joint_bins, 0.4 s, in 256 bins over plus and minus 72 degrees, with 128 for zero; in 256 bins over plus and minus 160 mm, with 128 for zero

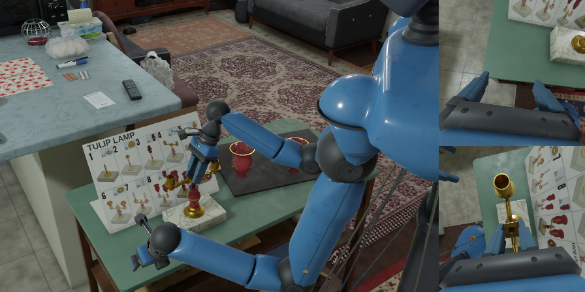R joints -19 29 90 18 -102 139, 589 44 904, 16 37 -91, 92 -40 0, 30. L joints 25 5 106 27 -88 133, 533 327 819, 51 -27 -82, -45 -89 2, 94. Torso joints 618. Base. Camera -124 999 1783, 46 -71 -54, -84 -55 0

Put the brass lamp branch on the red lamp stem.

128 126 125 128 133 126 0 128 128 128 128 128 128 255 128 128 128 128
